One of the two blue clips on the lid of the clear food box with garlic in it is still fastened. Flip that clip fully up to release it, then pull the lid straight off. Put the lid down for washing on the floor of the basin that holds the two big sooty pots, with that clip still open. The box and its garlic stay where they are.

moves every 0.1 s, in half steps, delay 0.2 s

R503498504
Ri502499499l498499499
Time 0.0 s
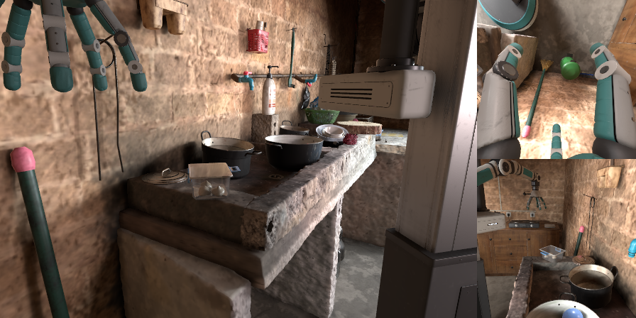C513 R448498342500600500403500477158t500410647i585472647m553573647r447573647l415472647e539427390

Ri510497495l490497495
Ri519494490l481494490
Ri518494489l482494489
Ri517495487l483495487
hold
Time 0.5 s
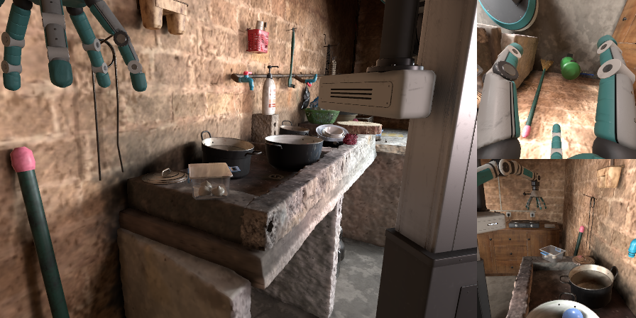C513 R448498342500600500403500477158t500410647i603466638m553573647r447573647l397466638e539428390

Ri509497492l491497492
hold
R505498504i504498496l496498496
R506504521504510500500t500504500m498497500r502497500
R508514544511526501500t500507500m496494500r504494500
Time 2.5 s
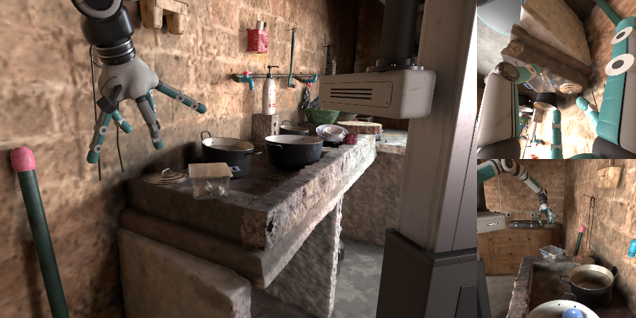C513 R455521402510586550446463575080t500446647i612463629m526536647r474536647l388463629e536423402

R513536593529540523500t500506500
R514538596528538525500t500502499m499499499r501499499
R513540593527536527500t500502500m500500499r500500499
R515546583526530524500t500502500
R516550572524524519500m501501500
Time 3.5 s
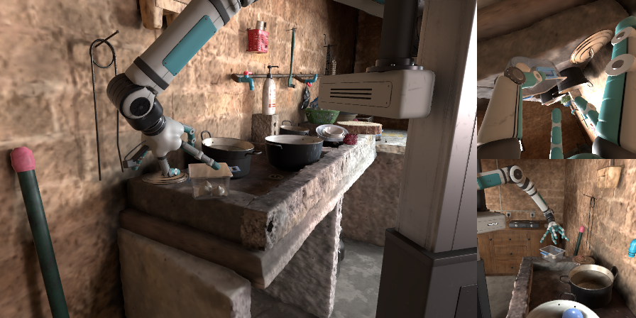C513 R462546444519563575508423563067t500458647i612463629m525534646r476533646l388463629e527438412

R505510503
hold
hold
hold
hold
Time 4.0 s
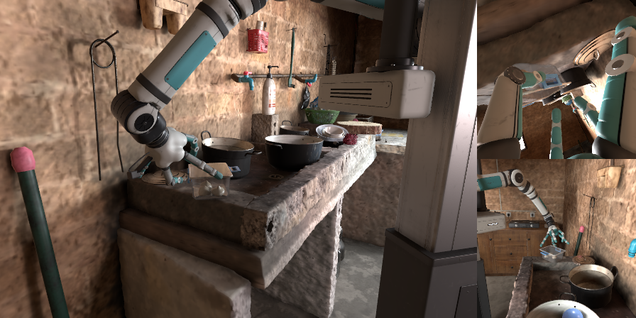C513 R463550445520562576509422561067t500458647i612463629m525534646r476533646l388463629e525443412

hold
R504496502
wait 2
R504500502
R506514505503504499500
R511528510505508498500
R514534511505508498500
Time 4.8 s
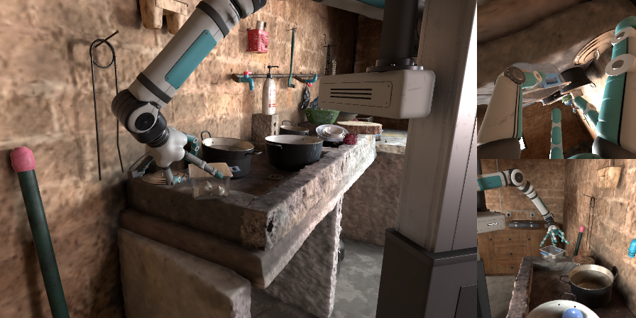C513 R463550445520562576509422562067t500458647i612463629m525534646r476533646l388463629e525442412

R515530514504508500500
R515520514504506500500
R515512514503504499500
R513506511
R512504508500502500500
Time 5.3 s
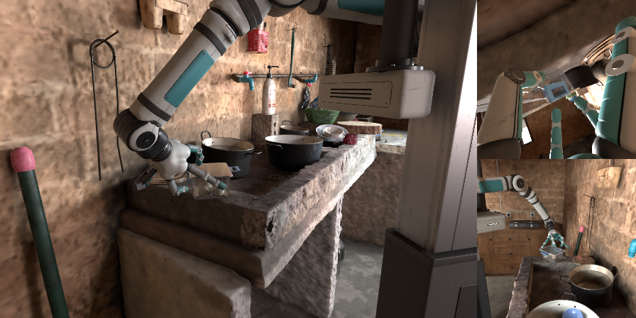C513 R466558448526558577512419557067t500458647i612463629m525534646r476533646l388463629e523451413

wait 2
R502498501
hold
Rt500502500m499499501r500499501
Rt500506500m497496501r503497501
Rt500509500m495494500r505494500
Rt500510500m494492500r506492500
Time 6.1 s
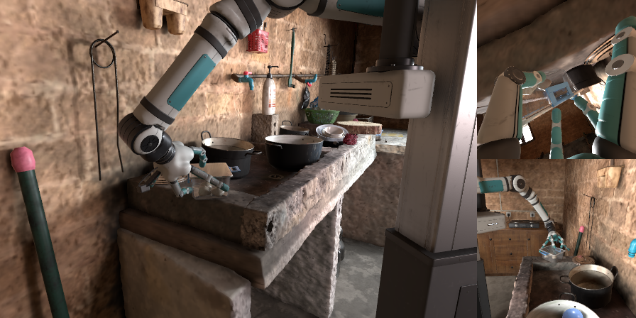C513 R468559450527558577513419557067t500459647i612463629m525534647r476533646l388463629e523451414

Rt500511500m494491500r506491500
Rt500511500m493490500r507490500
Rt500512499m500500499r500500499
Rt500506497m496494497r504495497
R504500502500500500500t500507495i496502503m495492495r505492495l504502503
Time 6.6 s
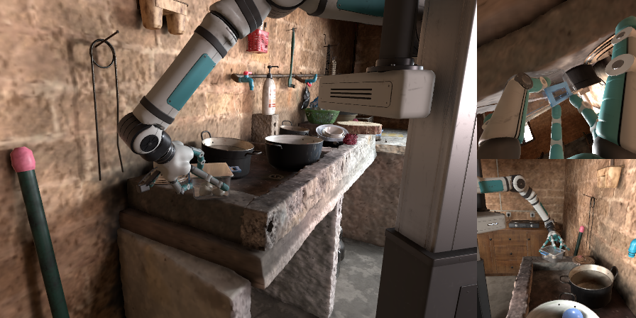C513 R468559450527558577513418556047t500471648i612463629m519526649r481526648l388463629e523451414

Rt500508495i495502505m492488495r508487495l505502505
Rt500510496i494502505m492489496l506502505
Rt500511496i494502505l506502505
Rt500512495m492489496r507488496
R502502501496500509500t500513494i495502503m492489495r507488495l505502503
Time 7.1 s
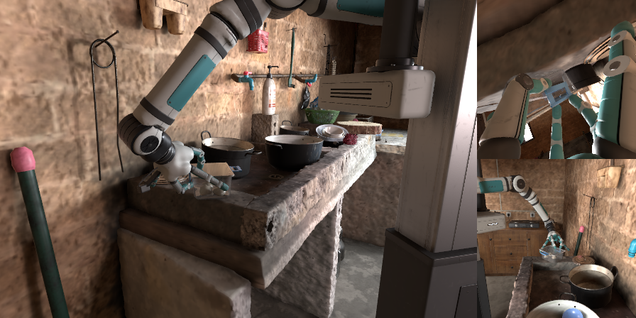C513 R468559450527557578512418556043t500473647i608465633m519525647r482526647l392465633e523451414

R502500501494500517500
R501500503493500519500t500514493i495502503m491488494r508486494l505502503
R499500502493500519500t500515493i496501503m490488494r508485494l504501503
R499500502492500521500t500516492r509483493
R502502501492500521500t500517492i496501502m491489494l504501503
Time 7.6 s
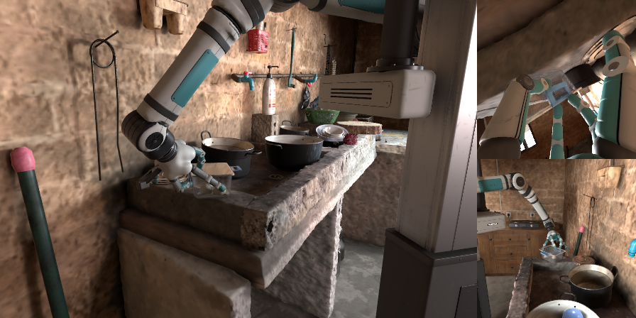C513 R468558450523559577519419556042t500474647i600468639m518522647r484528647l400468639e524447414

R501502503493498514500t500518491i496501502m492489494r511480491l504501502
R503504504
Rt500519490i497501502m493489494r510478491l503501502
Rt500520490i497501502m492489494l505502503
Rt500521489i497501502r511477490l506502503
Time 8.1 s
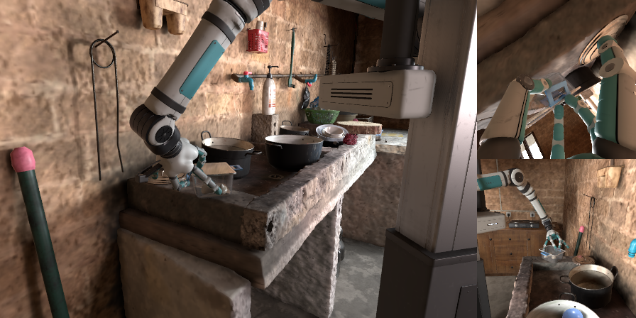C513 R467558449515563576528423558040t500474647i595469642m513519645r484530648l404469641e525442414

Ri497501502m493488493l504501502
Ri497501501l505501502
Rm495491495l505502503
hold
hold
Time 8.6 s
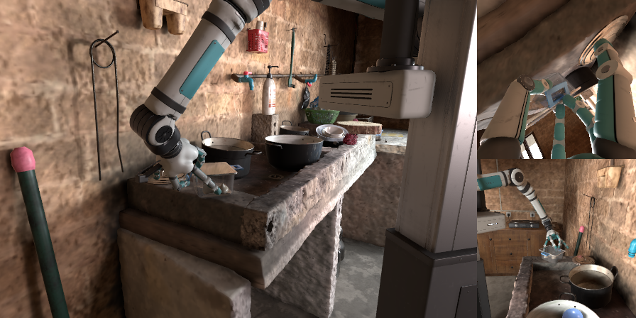C513 R467558449515563576528424558034t500476646i590471645m510515643r488530647l406469643e525442414

hold
hold
Rt500510494l501500500
hold
hold
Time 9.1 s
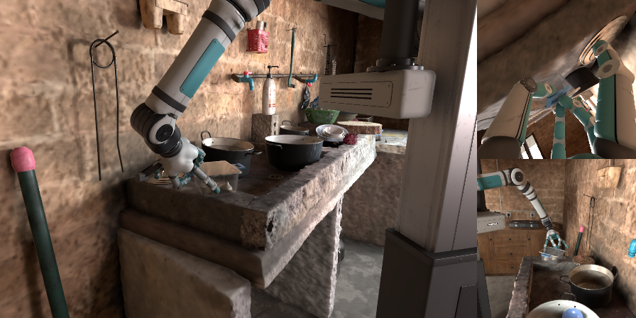C513 R467558450515564576528424558020t500485642i589471645m506510639r491525646l410471645e525441414

hold
Rt500506496i502499499m501500501r505487494l497499499
Rt500493501i510497495m508510505r498497498l488496494
Rt500478504i517494490m516521507r490508501l487496492
Rt500474504i516495489m516522506r486512501l487496491
Ri512496491m512516503r485513502l489496491
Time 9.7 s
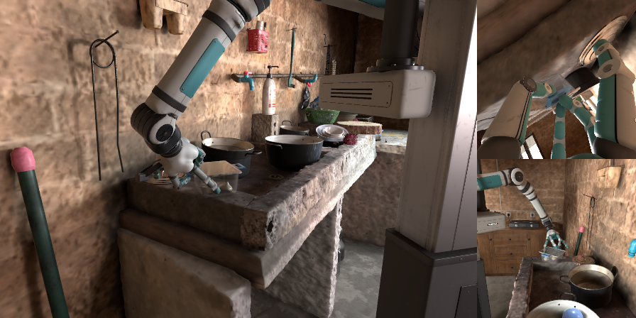C513 R467558450514564576528424559027t500481643i595469642m511515642r492526645l404469642e525441414

Ri509497493r486506501l489496491
Rr494500500
hold
R505492504499502497500i501500499r501498500
R509482513496504494500
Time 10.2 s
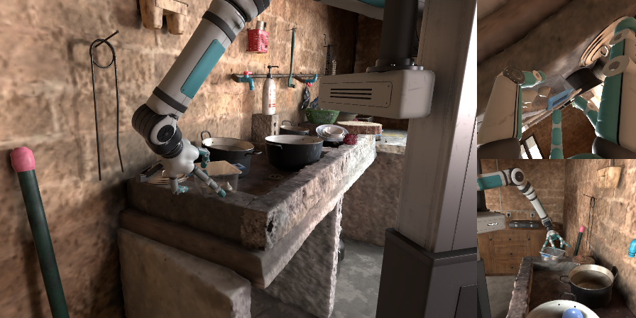C513 R467559450514565575528425559071t500458646i612463630m525534647r473536646l389464630e525441414

R510478520494506490500
R509478522491508491500
R506478521490508493500
R501480516490508493500
R501484512492510494500
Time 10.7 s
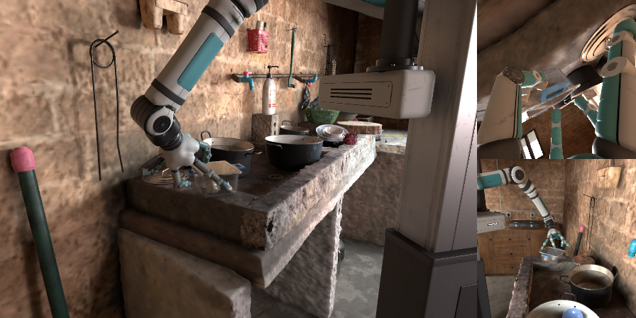C513 R469554454522567571527426562070t500457646i611464631m525535647r474535646l388463629e526438419

R502484505494512499500
R502486501496512500500
R503490499497510501500
hold
R502496501
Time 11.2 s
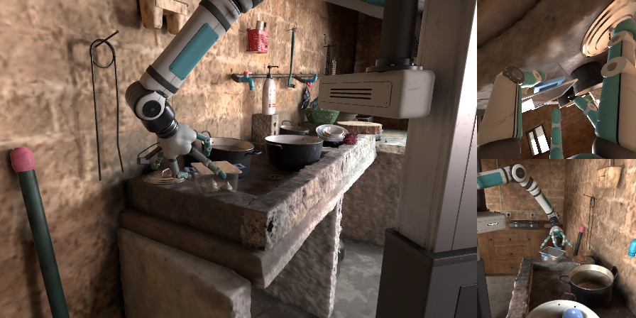C513 R469551455530571564530429564070t500457646i611464631m525535647r474535646l388463629e526437421

hold
hold
R503498499
R495496496t500495500m502503500r498503500
R482494491t500491500m504506500r496506500
R476488490t500495500m502503500r498503500
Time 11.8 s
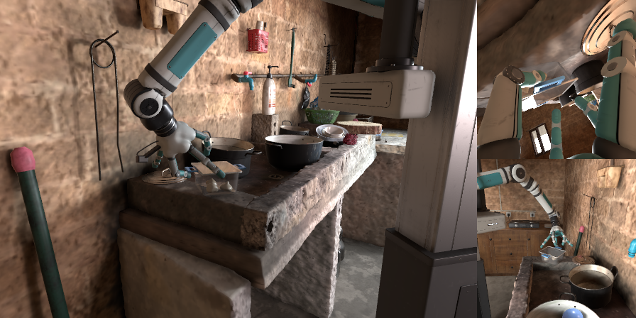C513 R469550455531571563532430564070t500457646i611464631m525535647r474535646l388463629e526438422

R478478491498500499500t500496500m503504500r498504500
R487472496491498496500t500496500m504505500r497505500
R498472499483494494500t500493500m505507500r495508500
R511480505477492493500t500491500m506509500r494509500
R516490508470490492500t500490500m507509500r493509500
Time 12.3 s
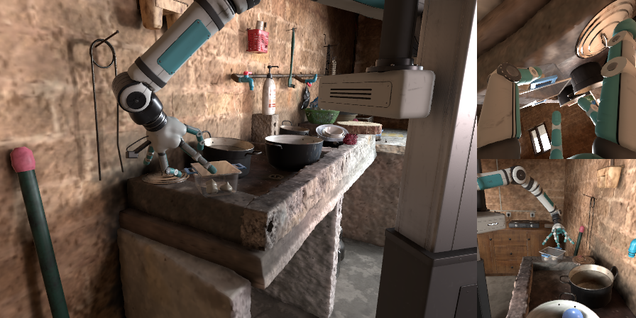C513 R463547453532572561530431566085t500448646i611464631m529541647r471540646l388463629e525439421

R520496510466488492500t500489500m507509500r493509500
R520498510465488494500t500489500m507509500r493509500
R522500511464486496500t500489500m507509500r493509500
R522500511465486499500t500489500m507510500r493509500
R524500510464486500500t500489500m507510500r493509500
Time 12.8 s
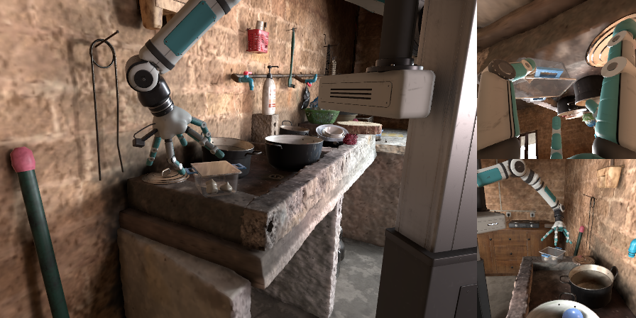C513 R467544454532584543518450585118t500433647i611464631m539554647r461554647l388463629e529429428

R526500510464486505500t500489500m506509500r493509500
R526500510465486508500t500490500m506509500r494509500
R528500511468486511500t500492500m505507500r495507500
R530500512470486516500
R531500513471484519500
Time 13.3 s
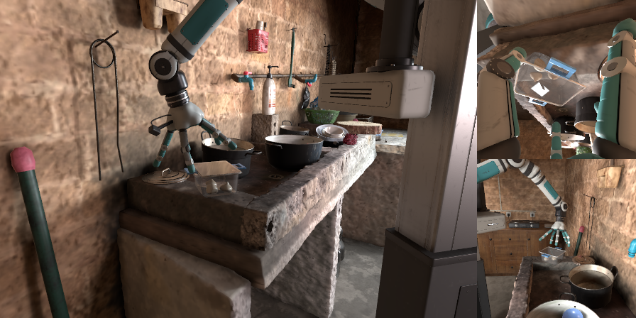C513 R473546457525596515505483598158t500413647i611464631m551571647r449570647l388463629e536417439

R534502512473484523500
R534502512478486527500
R537502511483486530500
R537502511490488531500
R535502510498490528500
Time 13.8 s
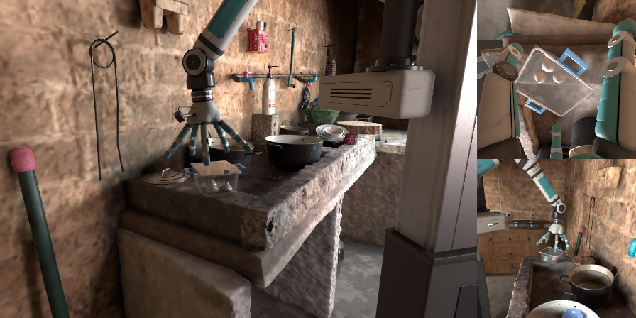C513 R481547460503600494492507599158t500410647i611464631m553573647r447573647l388463629e546406446

R530502508502492523500
R522502506501494516500
hold
hold
R501498498
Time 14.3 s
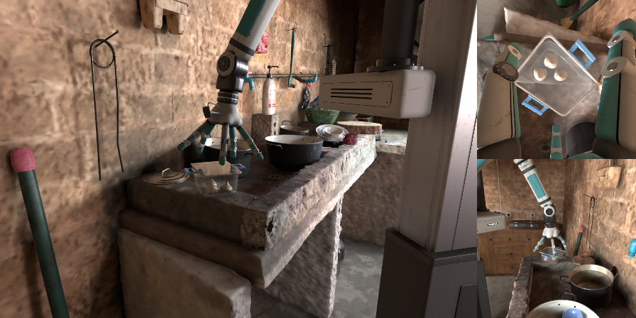C513 R487547462484598491483506598158t500410647i611464631m553573647r447573647l388463629e552401449

hold
hold
hold
R504498497
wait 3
R501510498
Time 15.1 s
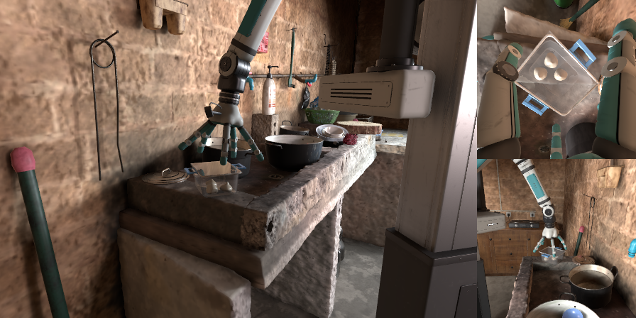C513 R487547462483598491482506598158t500410647i611464631m553573647r447573647l388463629e552401449

R500524496
R498532495
R498530495
R500526496
R501520498
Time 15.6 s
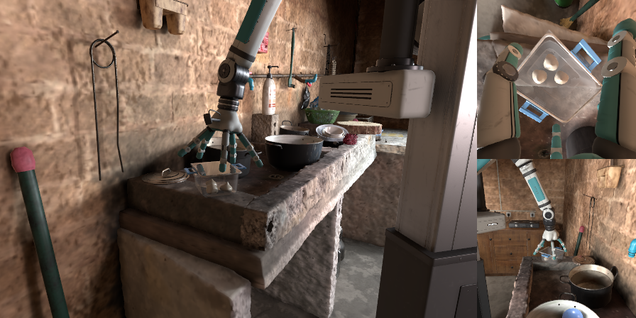C513 R487553461484598491482506598158t500410647i611464631m553573647r447573647l388463629e549404449

R501510498
hold
hold
hold
Rt500504500m498497500r502497500
Rt500507500m496494500r504494500
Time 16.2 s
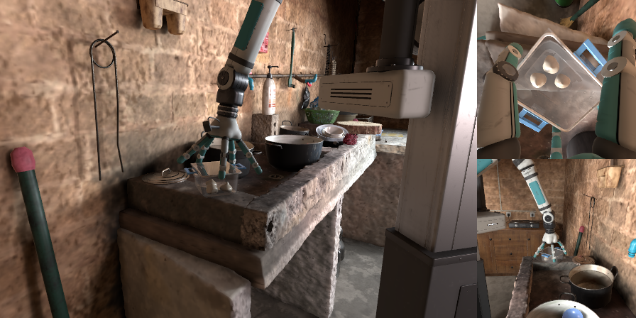C513 R486557461483598491482506598158t500411647i611464631m552572647r448572647l388463629e546407450

Rt500509500m494492500r506492500
Rt500508500m501501499r506492499
Rt500498500r506492499
Rr506492499
Rr506492500
Rm500500501r506492500
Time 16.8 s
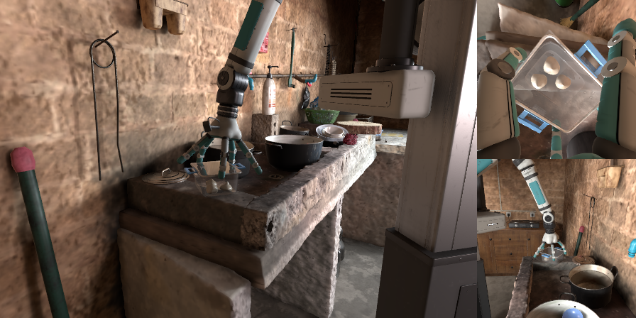C513 R486557461483598491482506598149t500416646i611464631m552572646r456560647l388463629e546407450

Rt500499500r503497500
Rt500517503i500500499m491488504r507491501l502501502
R503498499t500532503i497501502m483476505r513482499l506502505
Rt500542501i495502504m477469504r519474496
Rt500540500i495502504m479469503r518474495l506502505
